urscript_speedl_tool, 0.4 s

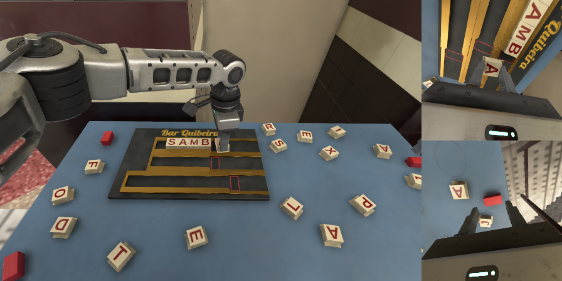R 600 402 355, 0 100 0, 100 0 -6, 59. L 33 394 379, 0 100 -1, -15 1 99, 33. Base. Head 0 46. Camera 468, 0 72 70, 100 0 0

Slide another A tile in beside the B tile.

speedl(in_tool([0.000, 0.000, 0.000, 0.00, 0.00, 0.00]), a=5) # right
rq_move(119) # right
speedl(in_tool([0.004, 0.072, 0.047, -0.01, 0.00, 0.31]), a=5) # left
rq_move(204) # left
set_base([0.000, 0.000, 0.000])
set_head([0.00, 0.00])
